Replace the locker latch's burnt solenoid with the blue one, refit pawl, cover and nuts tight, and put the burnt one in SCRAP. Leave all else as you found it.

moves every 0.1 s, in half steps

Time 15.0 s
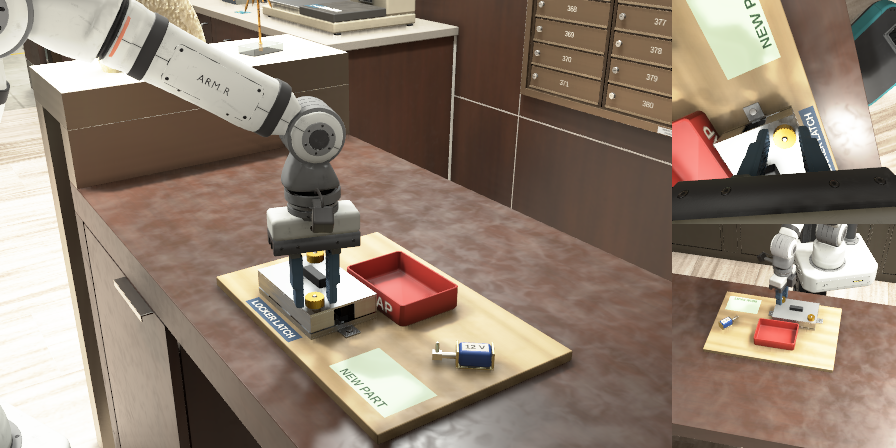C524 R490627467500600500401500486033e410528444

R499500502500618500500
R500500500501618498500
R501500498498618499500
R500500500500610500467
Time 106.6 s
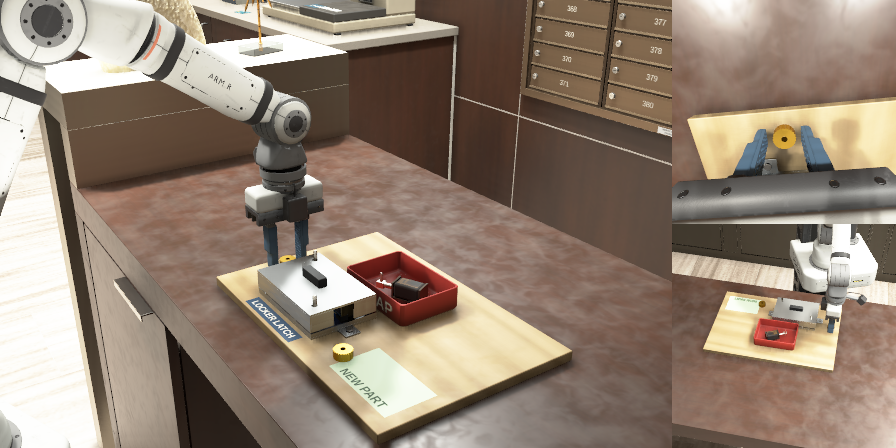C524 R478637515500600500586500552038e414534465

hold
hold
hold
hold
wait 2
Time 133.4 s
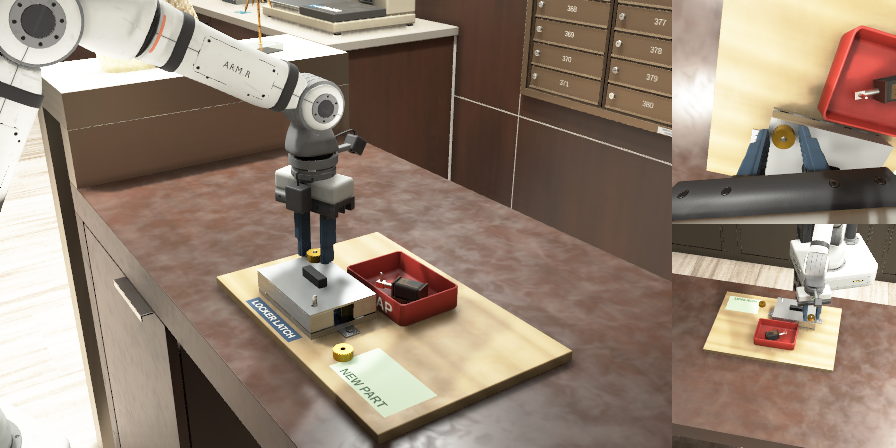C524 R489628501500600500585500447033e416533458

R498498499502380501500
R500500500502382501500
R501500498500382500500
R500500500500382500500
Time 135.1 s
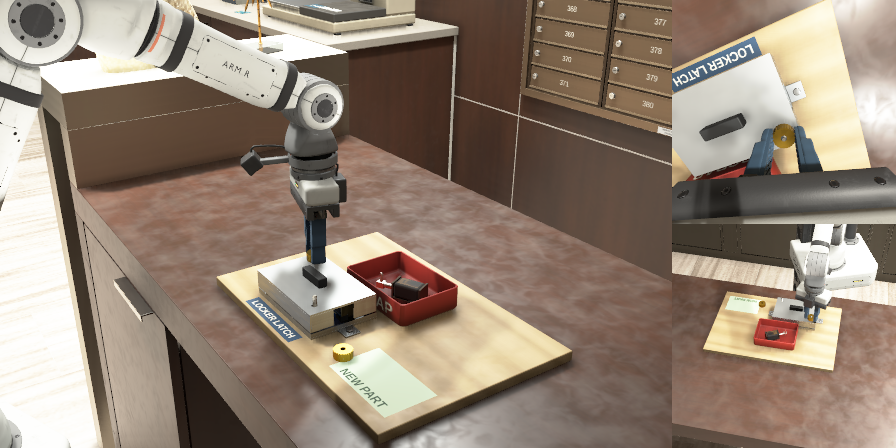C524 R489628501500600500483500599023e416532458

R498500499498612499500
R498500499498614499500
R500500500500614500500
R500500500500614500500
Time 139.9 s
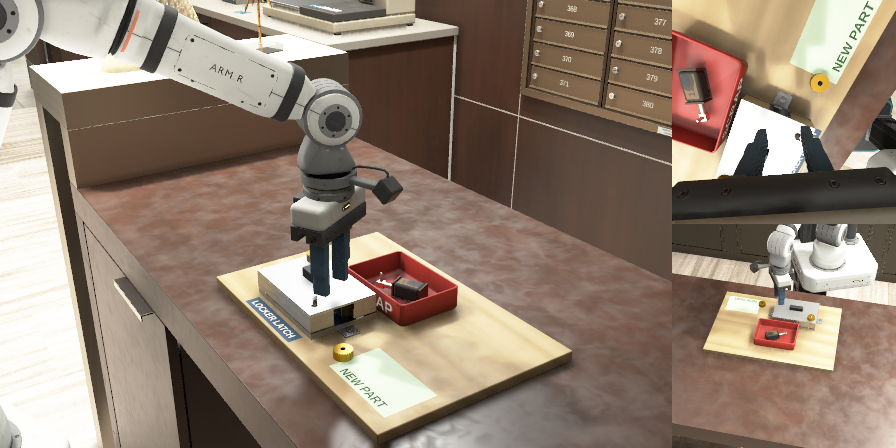C524 R496623466500600501460501408038e413529444

R517528418498390499500
R512528435499412502500
R509526455500438500500
R505516476500464500500
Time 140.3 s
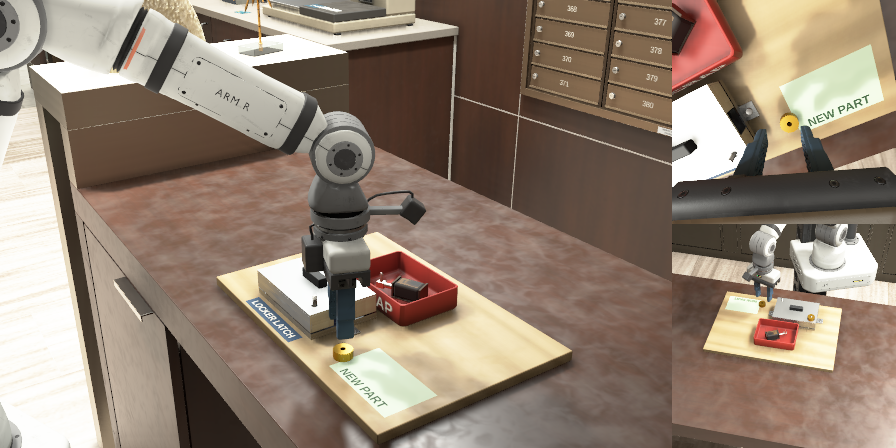C524 R499629452500600501525501403038e416530440

R501506490498482499500
R501502496
hold
hold
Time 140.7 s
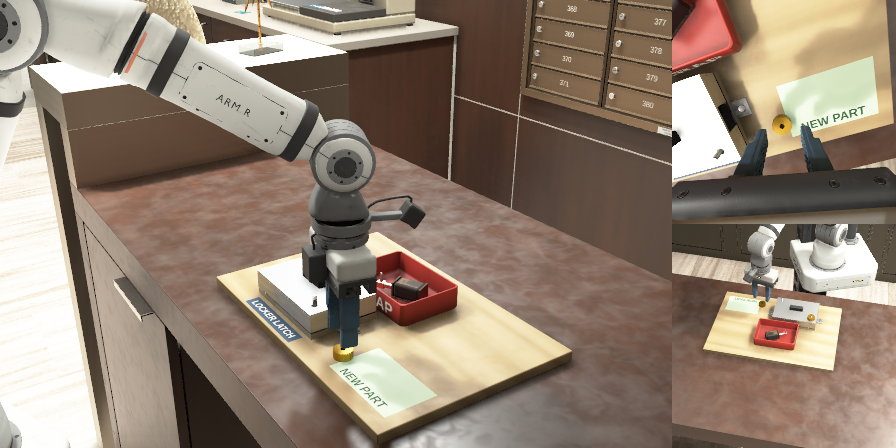C524 R499630450500600500533500405038e417530440

R499520502
R501538502
R501536502
R499524502
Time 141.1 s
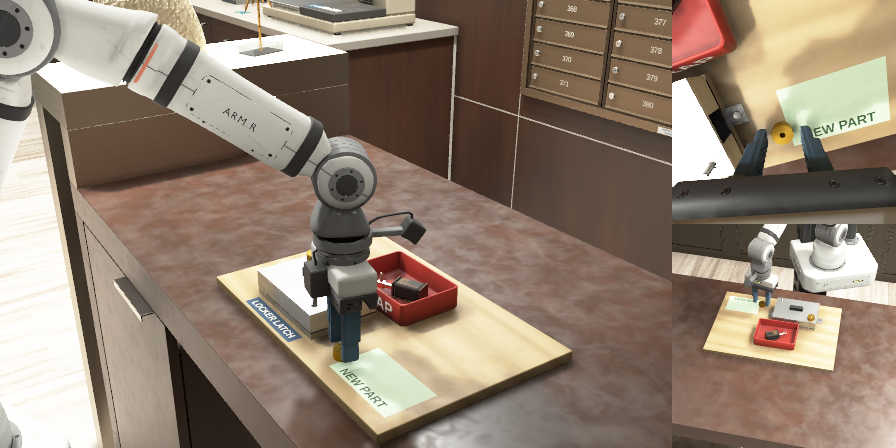C524 R499636451500600500532500405038e419531440

hold
hold
R500500500
R500500500500500500462
hold
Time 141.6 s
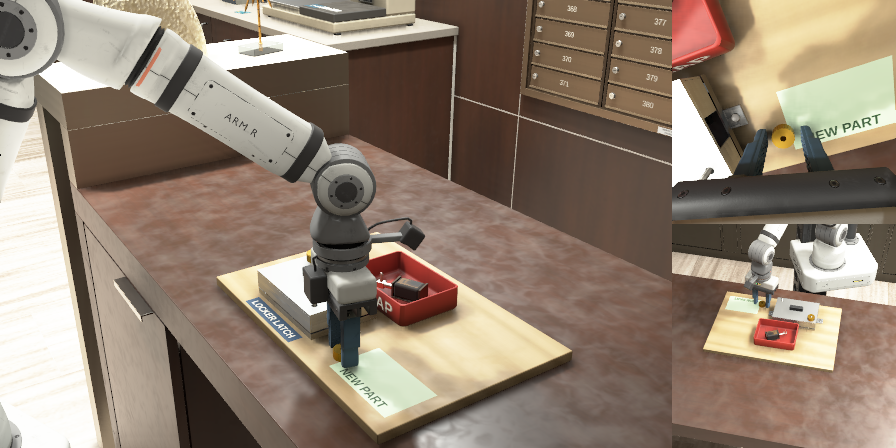C524 R499637451500600500532500405037e420532440

hold
hold
hold
hold
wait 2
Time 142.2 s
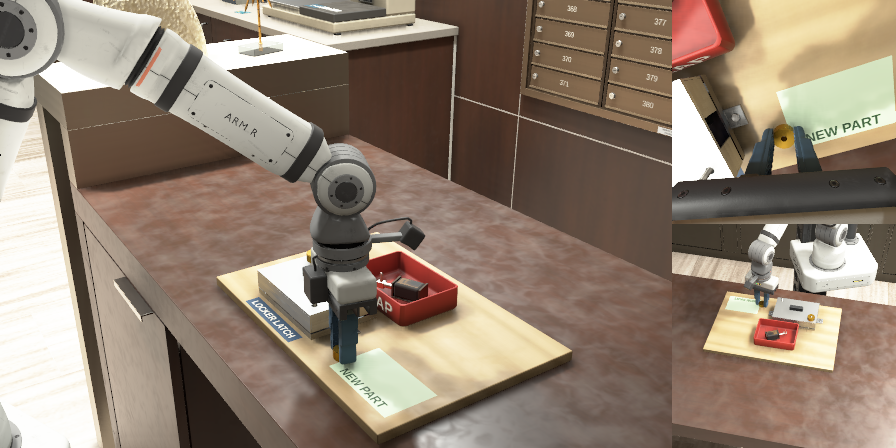C524 R499637451500600500532500405022e420532440

R500490500
R500478500500494500500
R496460507500466500500
R491446516500434500500
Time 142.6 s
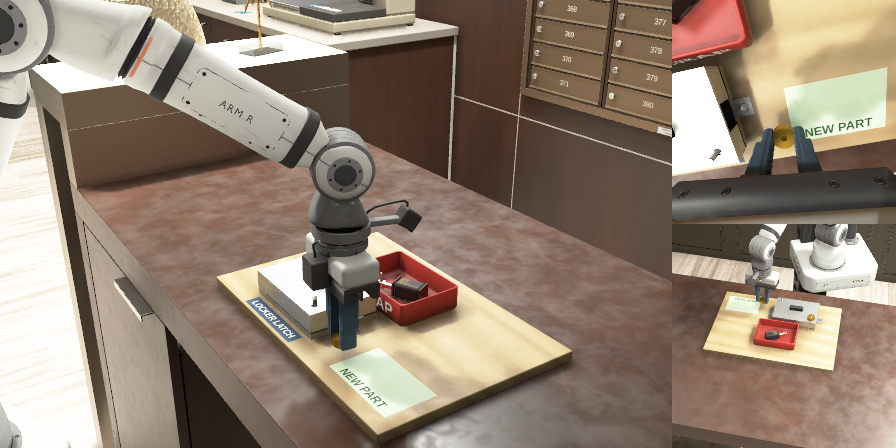C524 R499631452500600500549500413022e418530440

R483446530500408500500
R476454539502394501500
R475466545502390501500
R475476545500390500500
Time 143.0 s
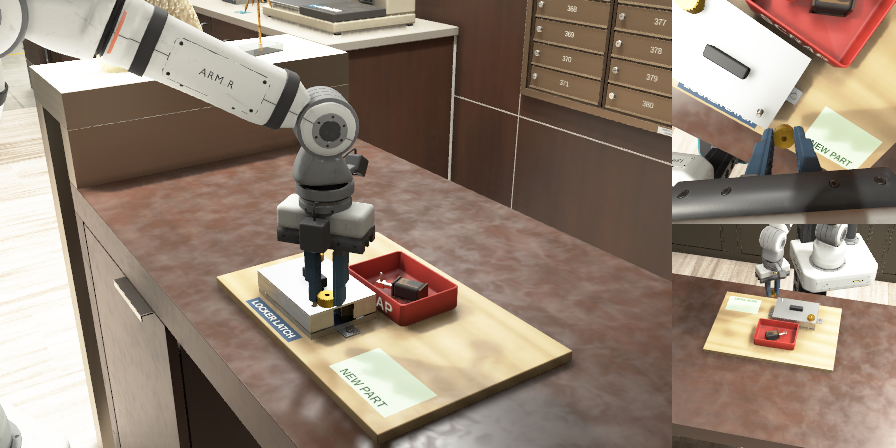C524 R494622460500600500596500473022e411528442

R475490543500394500500
R479500538500408500500
R487508523499444502500
R495510509
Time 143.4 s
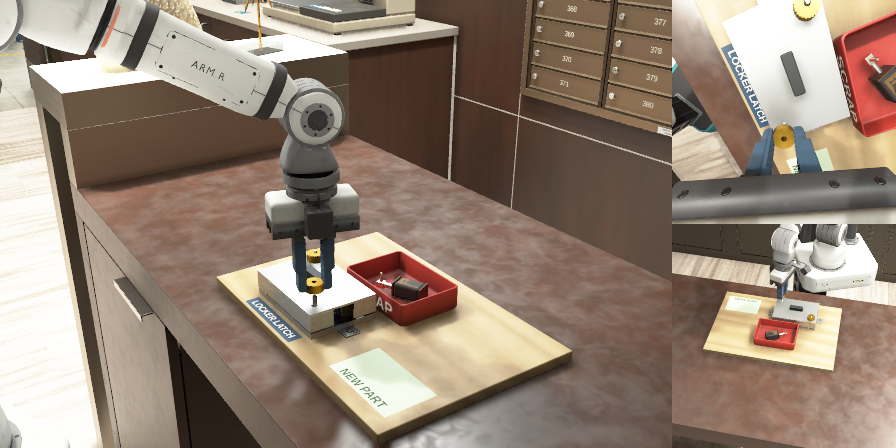C524 R490622467499600499596501528022e408527444

R500506500502498501500
R501502498
hold
hold
R500504500
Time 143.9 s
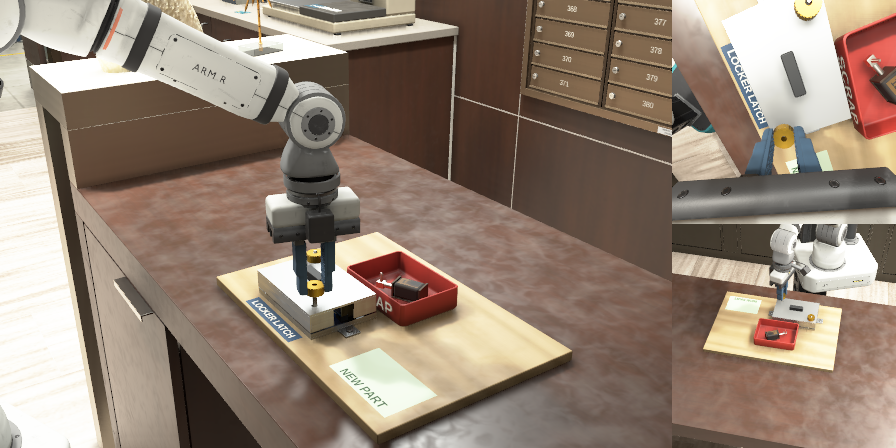C524 R490623467500600500596500528022e408527444

R500510500
R500514500
R500514500
R500512500
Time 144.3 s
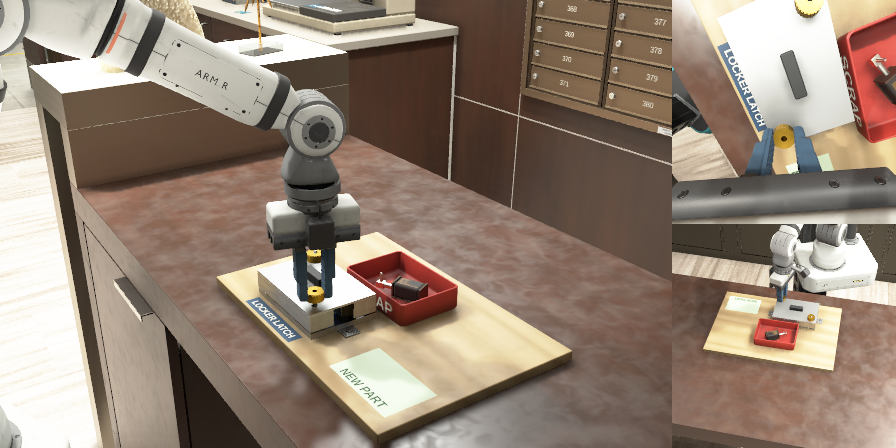C524 R490625467500600500596500528022e410528444

R500510500
R500506500
R500502500498500499500
hold
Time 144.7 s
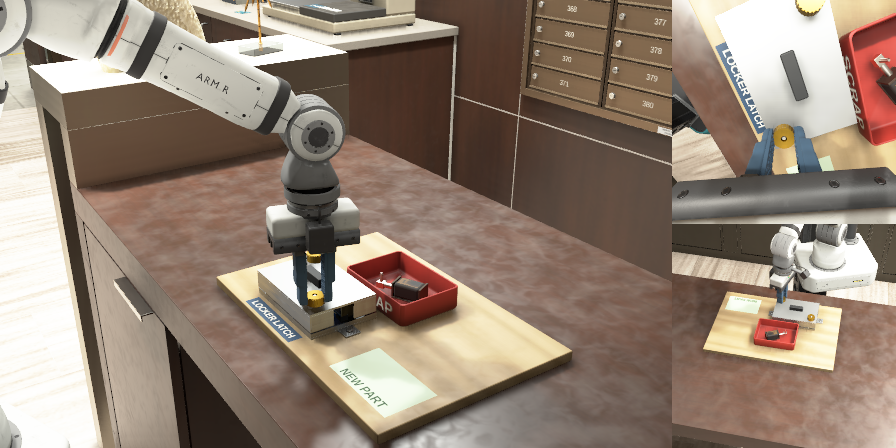C524 R490627467500600500596500527022e410528444

hold
R500502500500548500500
R500502500500598500500
R500502500498618499500
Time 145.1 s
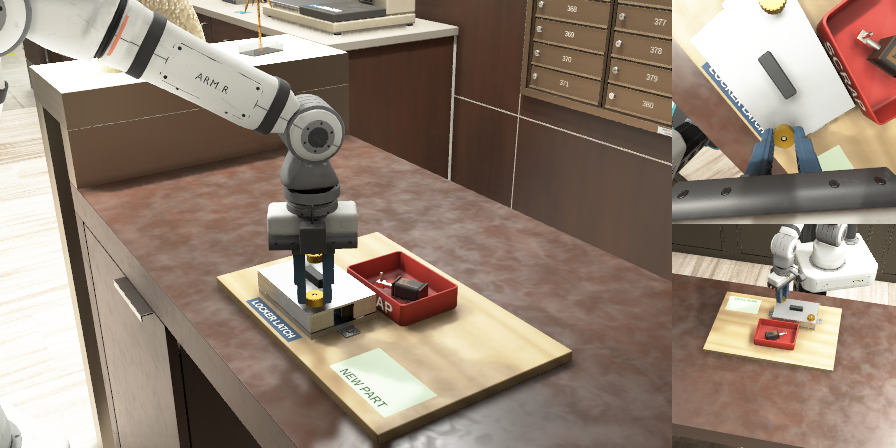C524 R490627467500600500600500492022e410528444

R500502500498620499500
R500502500500620500500
R500502500500620500500
R500502500500620500500
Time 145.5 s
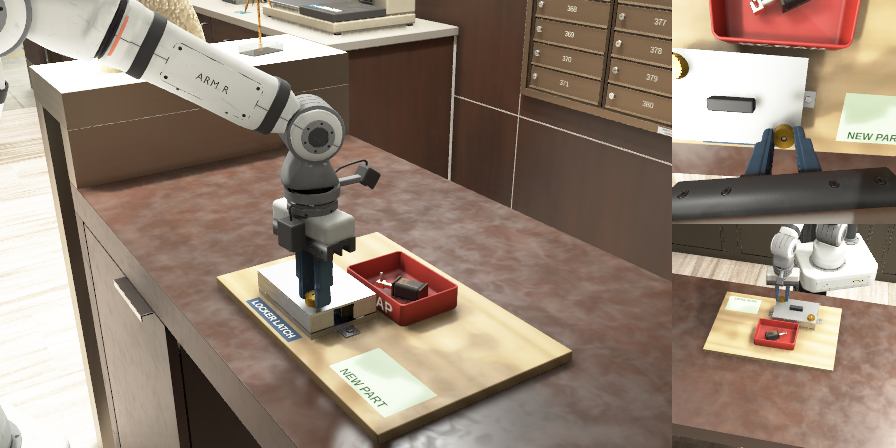C524 R490627467500600500556500417022e410528444

R500502500500620500500
R500502500498620499500
R500502500498620499500
R500502500498620499500
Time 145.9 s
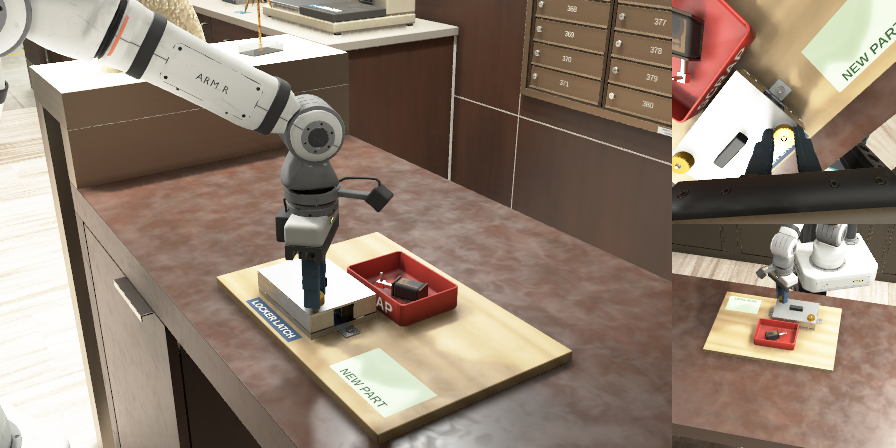C524 R490627467500600500471500404022e410528444

R500502500500620500500
R500500500500620500500
R500500500498620499500
R500500500498620499500
